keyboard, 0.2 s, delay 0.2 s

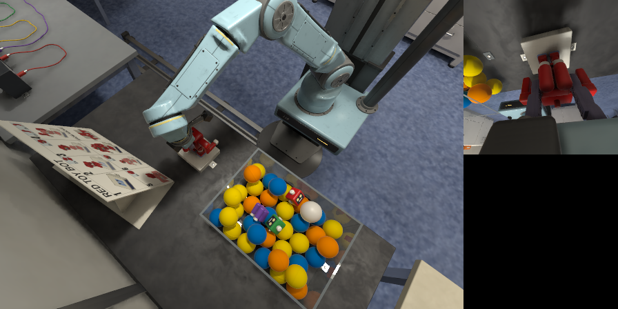R -126 618 311, 11 98 14, -77 0 64, 39. Base. Camera 763, 1 91 41, 100 -1 0

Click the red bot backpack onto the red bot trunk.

> x39
